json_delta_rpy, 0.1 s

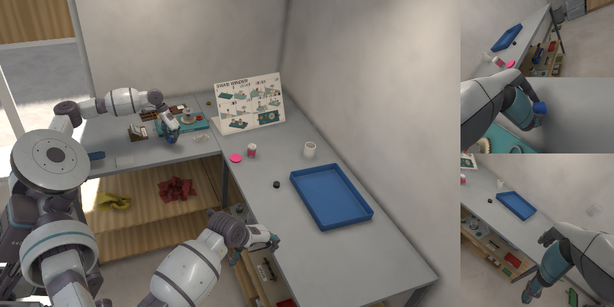R 661 -496 314, 0 0 -100, 100 0 0, 119, tips 21 -14 152, 30 130 154, 6 130 155. L 752 494 44, -3 7 -100, -52 85 8, 15, tips 21 -32 153, 24 -80 154, 9 -55 79. Base. Camera 212 -1083 1387, 38 65 -66, 88 -48 4

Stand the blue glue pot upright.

{"left": {"position": {"x": -0.1, "y": 0.2, "z": -0.8}, "rotation": {"roll": 1.8, "pitch": -3.1, "yaw": 0.6}, "grip": 0.00}}
